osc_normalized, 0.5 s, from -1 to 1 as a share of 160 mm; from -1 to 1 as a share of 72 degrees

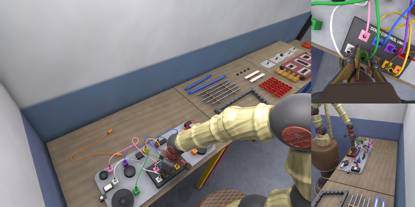R 360 173 892, 8 6 -99, 66 -75 1, 14. Base. Camera 31 411 1755, 64 -31 -70, -38 -92 6

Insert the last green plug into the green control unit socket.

[-0.048, -0.039, 0.009, 0.003, -0.003, 0.000, 0.66, 0.000, 0.000, 0.000]
